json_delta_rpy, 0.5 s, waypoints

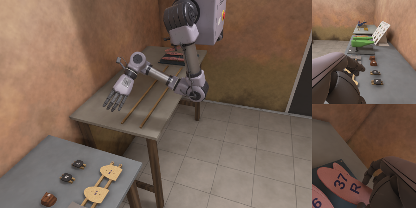R 352 -594 898, -4 -16 -99, 31 -94 14, 21, tips 16 21 108, 23 71 110, 5 44 69, -11 41 61, -27 39 55. L 328 399 1053, 58 21 -79, 27 -96 -5, 96, tips 15 12 123, 26 -105 124, 5 -106 125, -16 -106 122, -40 -102 103. Base. Camera -254 1084 1628, 37 -72 -58, -92 -39 -9

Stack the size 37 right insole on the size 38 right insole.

{"right": {"position": {"x": 2.2, "y": -47.8, "z": -22.5}, "rotation": {"roll": 7.7, "pitch": -5.2, "yaw": -19.7}, "grip": 0.07, "thumb": {"thumb_x": 0.9, "thumb_y": 4.7, "thumb_z": -1.5}, "index": {"index_x": 0.0, "index_y": -4.0, "index_z": -0.8}, "middle": {"middle_x": 0.0, "middle_y": 0.0, "middle_z": -0.1}, "ring": {"ring_x": 0.1, "ring_y": 0.0, "ring_z": 0.5}, "little": {"little_x": 0.2, "little_y": 0.1, "little_z": -0.1}}, "left": {"position": {"x": 0.0, "y": 0.1, "z": 0.0}, "middle": {"middle_x": 0.0, "middle_y": 0.1, "middle_z": 0.0}}, "base": {"forward": -0.3, "left": 0.2, "turn_left": 0.0}}
